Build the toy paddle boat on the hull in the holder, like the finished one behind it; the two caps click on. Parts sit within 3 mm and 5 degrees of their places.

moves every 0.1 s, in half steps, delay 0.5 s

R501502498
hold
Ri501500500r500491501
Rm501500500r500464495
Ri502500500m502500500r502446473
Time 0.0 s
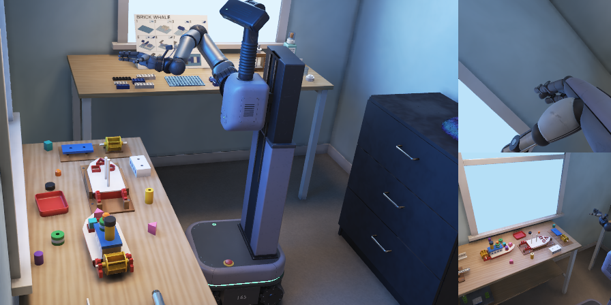C528 R421687786426489434433498574081t513490603i518589604m503590605r489590602e486680867

Rr502455456
Rr502477459
hold
Rr500500493
Rr500500497
B500504501
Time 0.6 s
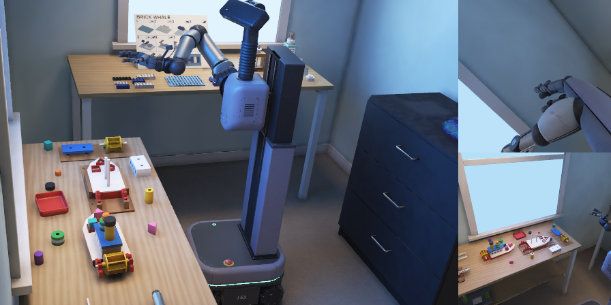C528 R421687786426489434433498574081t513490603i519589604m504590605r489556598e486680867

B502514504
B503529508
B504543512
B505554515
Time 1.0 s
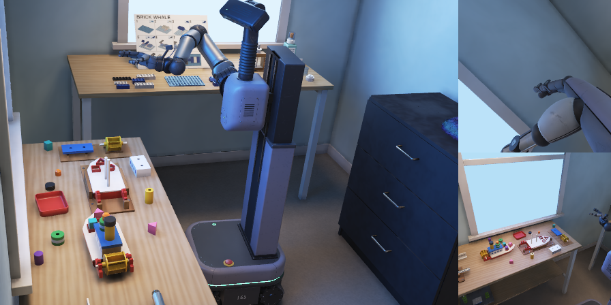C528 R421687786426489434433498574081t513489603i520589604m505590605r491533557e486680867

B506561517
B506564518
B506563518
B505558516
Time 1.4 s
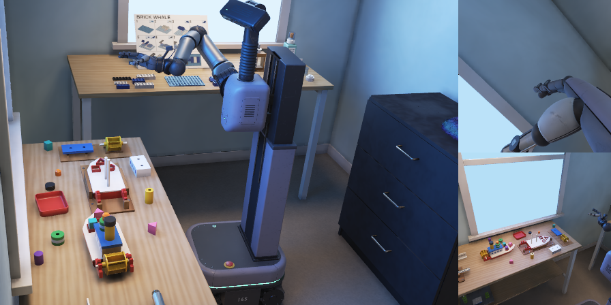C528 R421687781427489433432499574081t513489603i520589604m505590605r491533556e486680861

B505550514
B504538511
B503524507
B501510502
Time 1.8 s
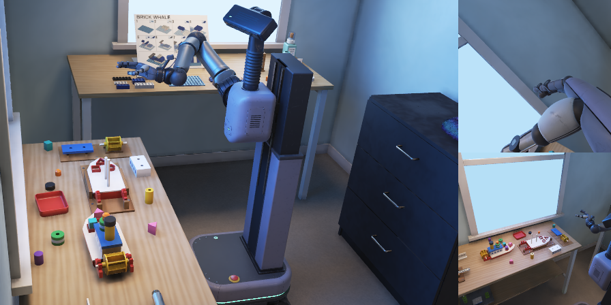C528 R425687750430490429429498571081t513489603i520589604m505590605r491533556e486680834

hold
hold
hold
hold
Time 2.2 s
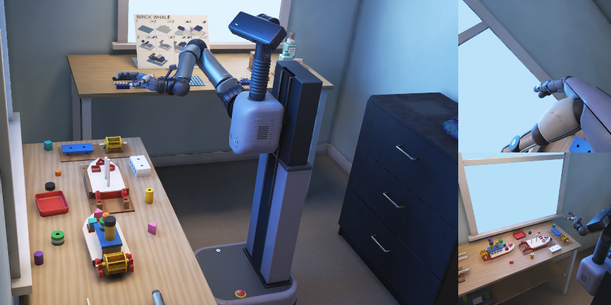C528 R430687723433490427426498568081t513489603i520589604m505590605r491533556e487680811

hold
hold
hold
R499510502505494497500t500505501i500492501m500495500
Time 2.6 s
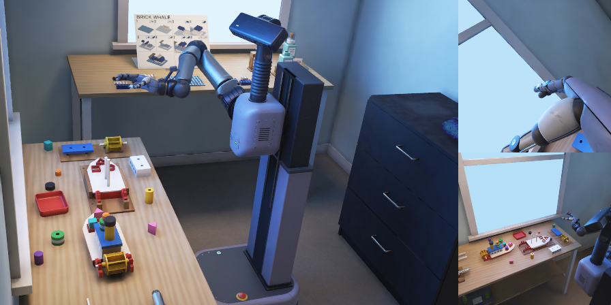C528 R430687722433489426426499567081t513489603i520589604m505590605r491533556e487680808

R493518505511490491500
R488530511519482485500t500504501m500495500
R484538515526478480500t500506500i500497500m500495500
R483546517530474478500t500505500m500495500e529564555
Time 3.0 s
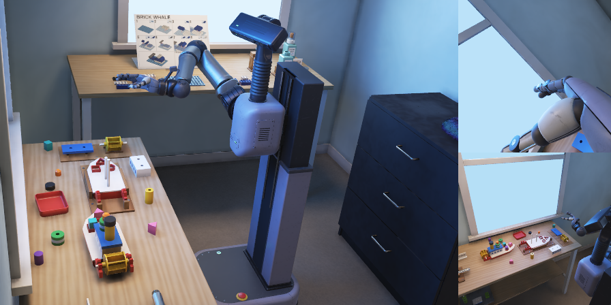C528 R431687721433489426426498567081t513489603i520589604m505590605r491533556e487680808

R483550517531472477500t500507501i500497500m500497500e526568549
R483550517531470480500t501522501i500489501m500490500r500500498e524566542
R481550515533470481500t499500500i501500500m500499500r500501500e519554530
R481548515533470484500t500496499i500503500
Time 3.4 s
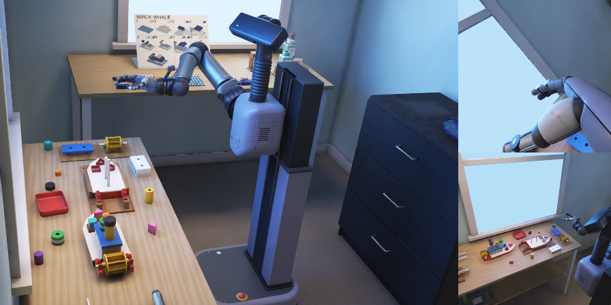C528 R429690722438498422422498562076t513494604i520581605m505585605r491533556e489683811

R481548515534470485500r500500501
R481550515536470486500e508520509
R481550515537472488500e503512505
R480552514539472489500
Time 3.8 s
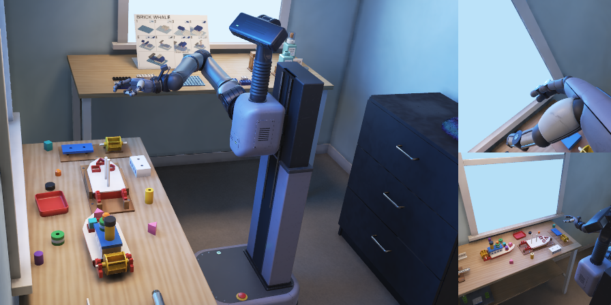C528 R427698725452520415413499549056t513508606i520574606m505577605r491533555e493693819

R480550514539470489500
R481550513539470492500
R481550513539470495500
R481552513539470495500
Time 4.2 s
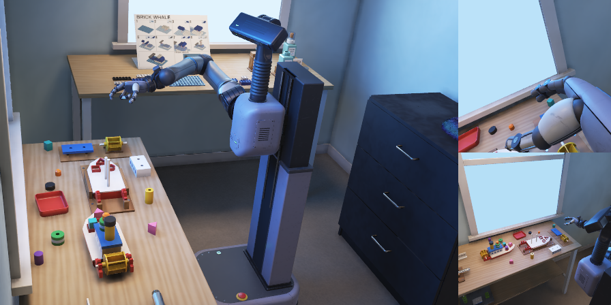C528 R424707728469540414406499533068t513499604i520580606m505580605r491534556e496699823

R481552513540470497500
R482550511540470497500
R484552512540472500500
R484552512540472500500
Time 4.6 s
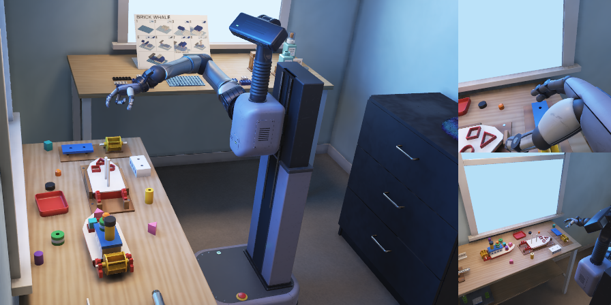C528 R421716731486560421401499517068t513499604i520580606m505580605r491534556e495699822

R484552512540472503500
R482550511539470505500
R484552510539470507500
R484550510536472508500
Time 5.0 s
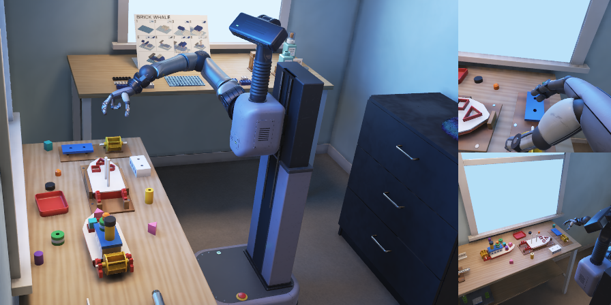C528 R418725734500576435400500500068t513499604i520580606m505580605r491534556e492694819

R486544509533476508500
R491534508526480507500
R493526505519486506500
hold
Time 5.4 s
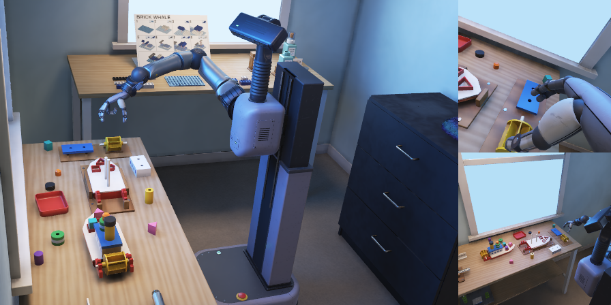C528 R415733737508589455401500483068t513499604i520580606m505580605r491534556e488691815

hold
hold
hold
R501502498
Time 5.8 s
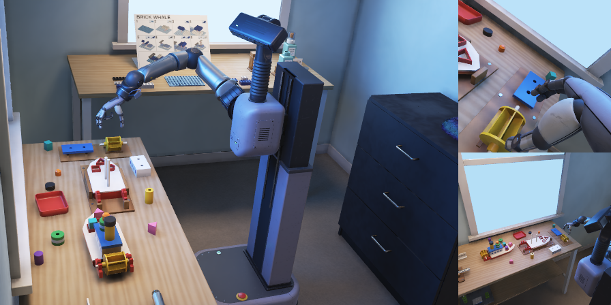C528 R413741739509596472405500470068t513499604i520580606m505580605r491534556e485689811

hold
R503504497
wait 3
R508514497502498501500
R515528492502496501500t500501500i500498500m500499500
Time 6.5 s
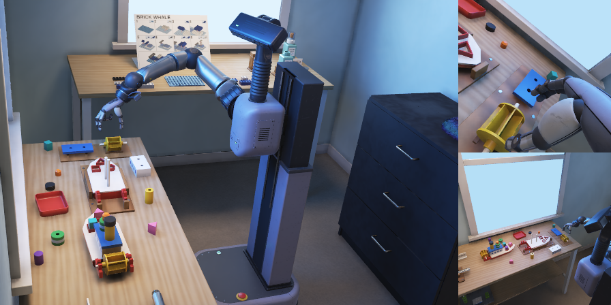C528 R412742739509597475405500467068t513499604i520580606m505580605r491534556e484689810

R516540490t500506501i500499500m500498500
R515544489t500504500i500498500m500497500
R509540489t500505500i500496500m500495500
R508536491t500503500m500495500
R504524493t500504500i500496500m500495500
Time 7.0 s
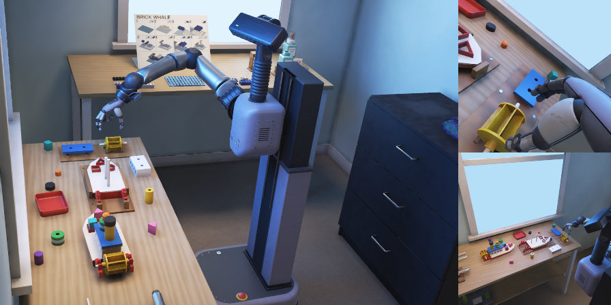C528 R413743739509597476405500467068t513499604i520580606m505580605r491534556e484689810

Rt500504500i500496500m500495500
Rt500504500i500496500m500495500
Rt500504500i500496500m500495500
Rt500499500i500496500m500501500
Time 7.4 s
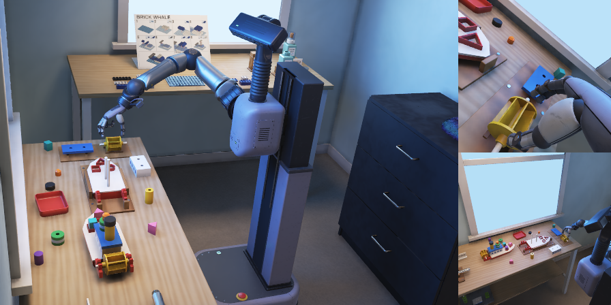C528 R415749738509597476406500466061t513503605i520578606m505577605r491534556e483690810

Ri500496500m500501500
Rt500504500i500499500m500498500
Rt500512499i500497500m500494499r500500498
Rt501519498i500494499m500491498
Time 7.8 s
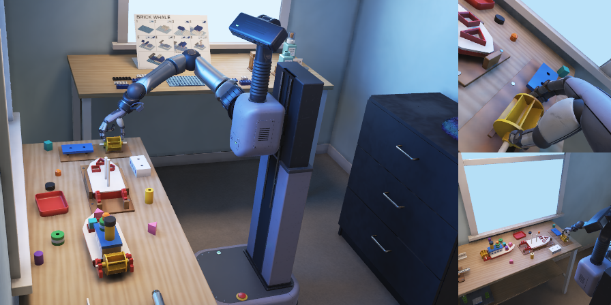C528 R415752737509597476406500466052t513507605i520572606m505571605r491534556e482691809

Rt501518498i499493499m500491498r500500497
R502490494t501518498i499491499m500490498
R503468487t501518498r500500498
R506442468r500500498
R512424444r500500498
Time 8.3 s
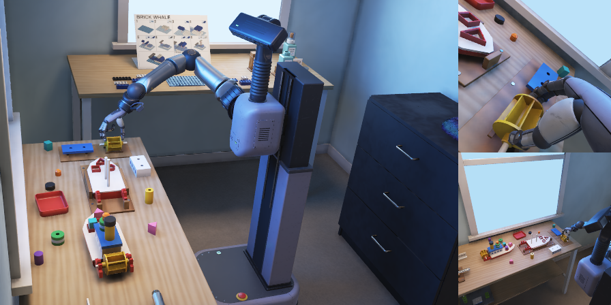C528 R415752737509597476406500466051t513507605i520570606m505570605r491534555e482691809

R515412423
R517408408r500500498
R518404404
R518404404
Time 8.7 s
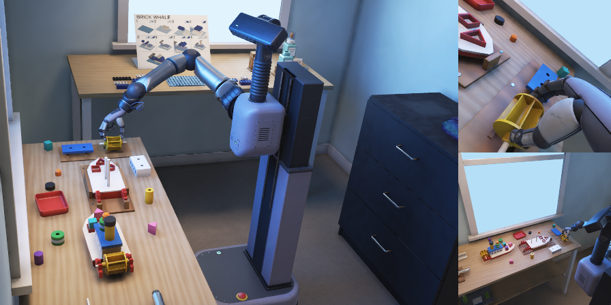C528 R415750736509597476406500466049t513508604i519570605m505570605r491534552e482690809

R519408400r500501498
R520414395
R522428387
R523444379
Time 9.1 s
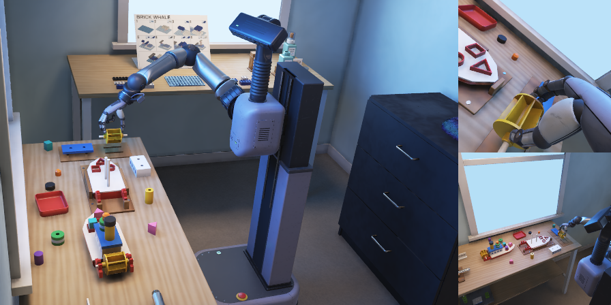C528 R417737726509597476406500466049t513508604i519570605m505570605r491534550e481683803

R524462372r500501499
R524478367
R524488364
R525492362
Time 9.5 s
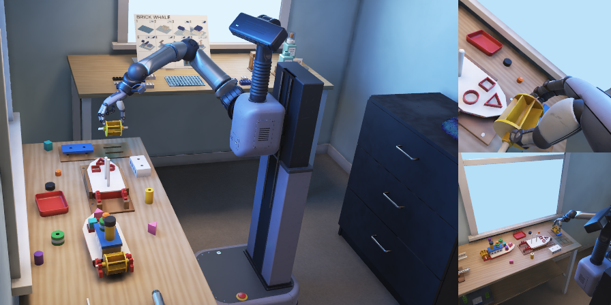C528 R420721709509597476406500466049t513508604i519570605m505570605r491534548e479674791

R527494364e503500378
R527496364e509508375
R527498366e515518374
R524504369e516530376
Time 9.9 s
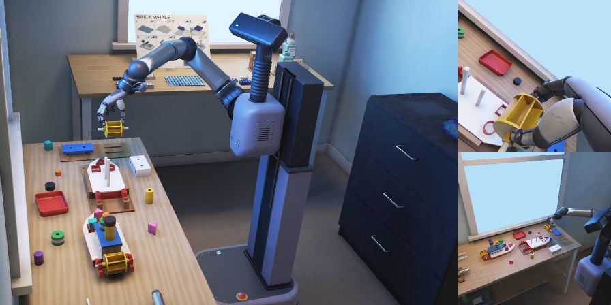C528 R423713689509597477406500466049t513508604i519570605m505570605r491535547e477668774

R522516384e518538388
R519530405
R514544432
R510554455
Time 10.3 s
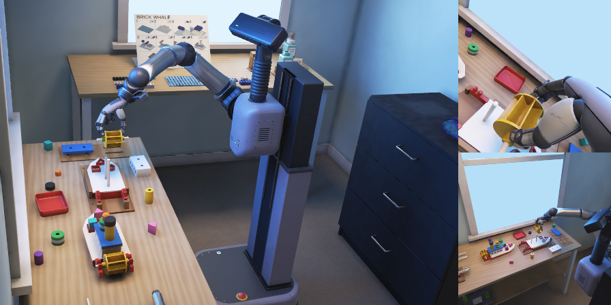C528 R427712666509597477406500466049t513508604i519570605m505570605r491536547e477668754

R505562473
R503568487
R504568493
R503570500
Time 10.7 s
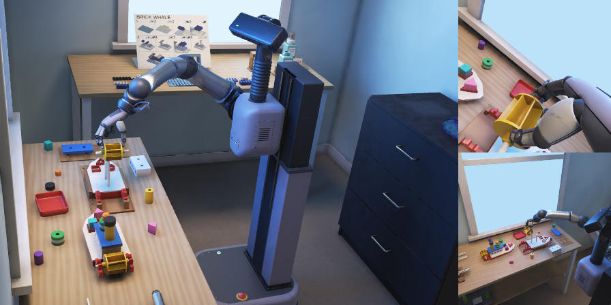C528 R431713646509597477406501466049t513508604i519570605m505570605r491536547e480674734

R502568501
R502570501
R502566501
R503558500
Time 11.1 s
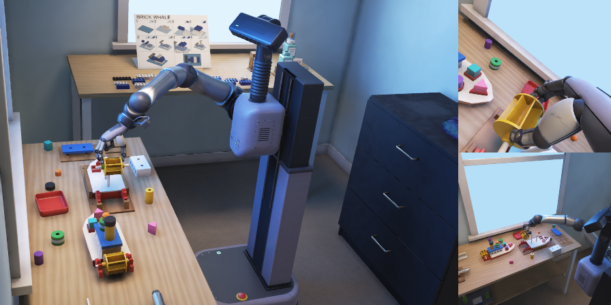C528 R432723640509597476406500466049t513508604i519570605m505570605r491536547e480679728

R503544500
hold
R502510501
hold
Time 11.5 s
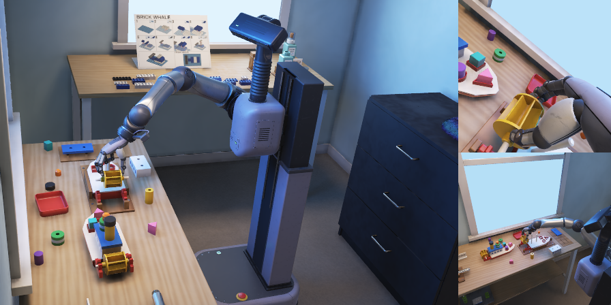C528 R432734640509597476406500466049t513508604i519570605m505570605r491536547e478682728

R502502501
hold
hold
hold
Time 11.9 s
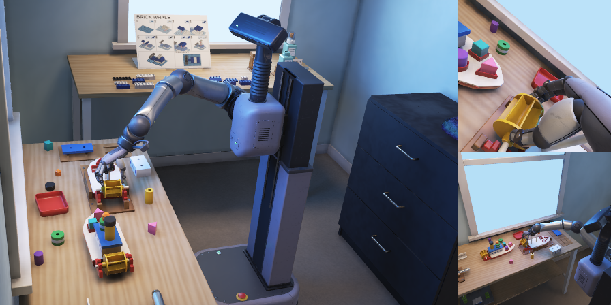C528 R432742640509597476406500466049t513508604i519570605m505570605r491536547e477685727

hold
R502500501
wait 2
R502502501
R500506503
R500510503500498500500
R500512503
R502512501
R502510501
R502510501
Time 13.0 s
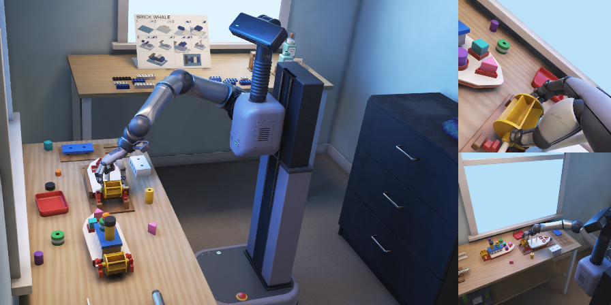C528 R432743640509597476406500466049t513508604i519570605m505570605r491536547e477685727

R503508500
R503510500
R503512500
R502514501
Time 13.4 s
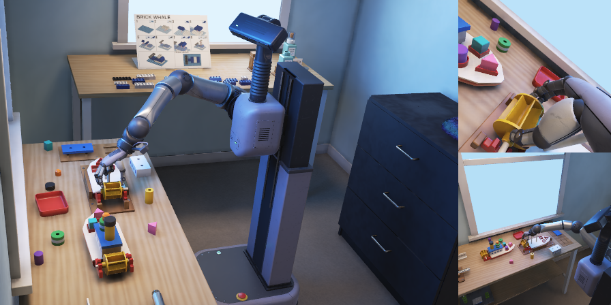C528 R431744640509597476406500465049t513508604i519570605m505570605r491536547e477686728

R502514501
R500514500t500516499i500493500m500492499
R501510498t500507500i500497500m500496500
Rt500499500i500501500m500501500
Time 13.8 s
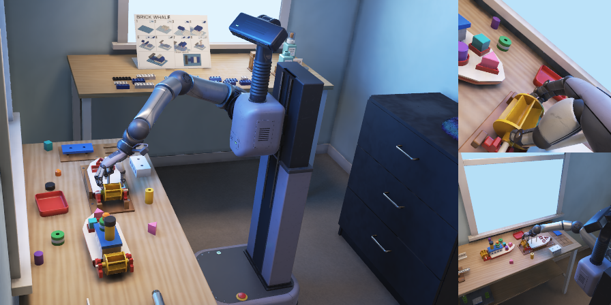C528 R432746640509597476406500465049t513508604i519570605m505570605r491536547e476686728

Rt500498500i500502500m500502500
Rt500497500i500503500m500503500
Rt500496500i500504500m500504500
Rt500495500i500505500m500505500r500499503
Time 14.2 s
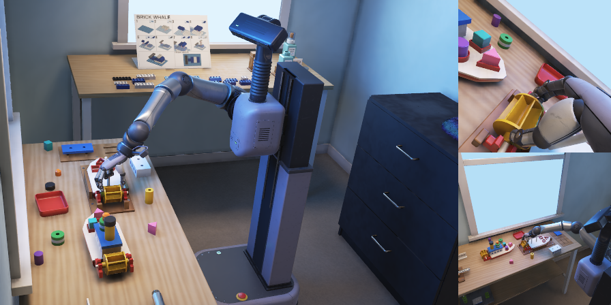C528 R431748640509597476406500465049t513508605i520570605m505570605r491536547e476687727

Rr500499504
Rt500498500r500499504
Rr500499505
Rr500499505
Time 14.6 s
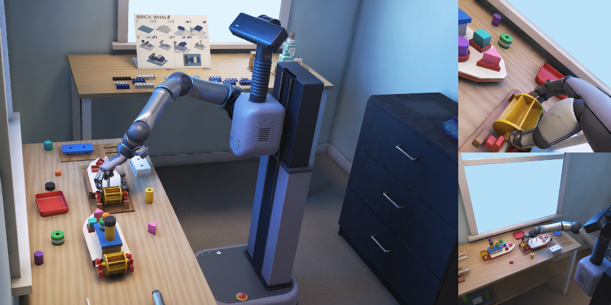C528 R431748640509597476406500465054t513505605i520573605m505572605r491536547e476687727

R502500501
hold
hold
R503474500e507482501
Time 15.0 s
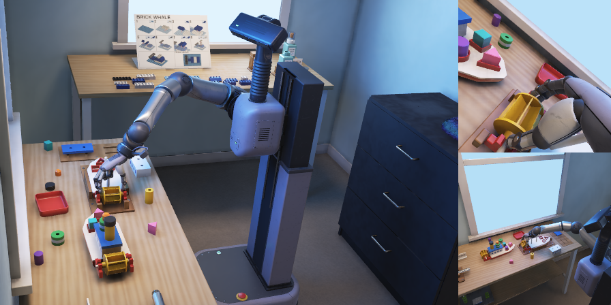C528 R431748640509597476406500465063t513501605i520577605m505576605r491534551e476687727

R503446500
R503410500
R502388504t500498500i500503500m500503500
R503378521498500499500
R509384545496500499500i500502500
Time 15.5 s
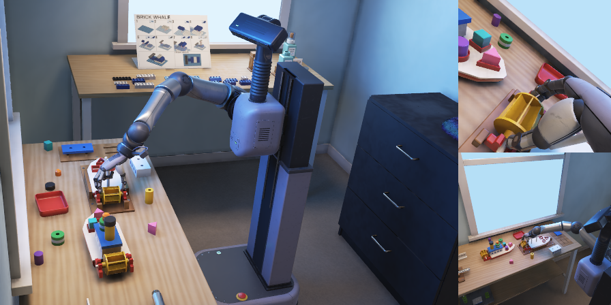C528 R431748640509597476406500465063t513501605i520577605m505577605r491534555e476687727

R514422581494498498500
R517464611491498498500e498432623
R518506631490498496500e499442638
R522528636490498496500
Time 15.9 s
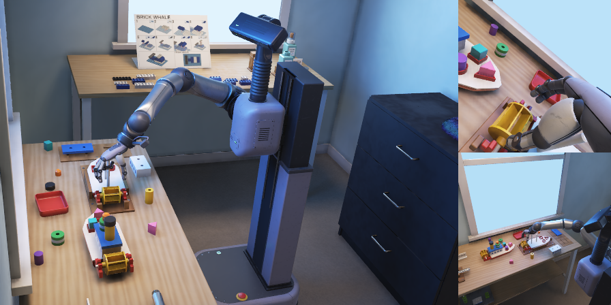C528 R431736640509597476406500465064t513501605i520577605m505577605r491534555e478682729

R523538637491498495500
R524542636491498495500
R524544636490498494500
R524544636490498494500
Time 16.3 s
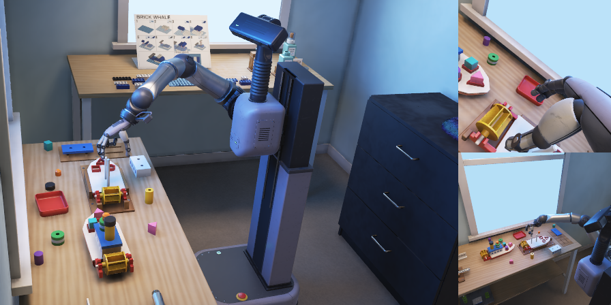C528 R433721651510596473406500465068t513499605i520579605m505580605r491534555e478672742

R524542636491498495500
R524542633491498495500
R522548623493498496500
R520558608493498496500
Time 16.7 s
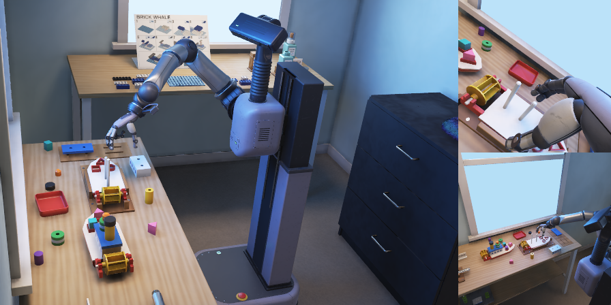C528 R436726674512594468407499464068t513499605i520579605m505580605r491534555e478666765

R517568581495498496500
R512574553497498497500
R507570528
R504560511
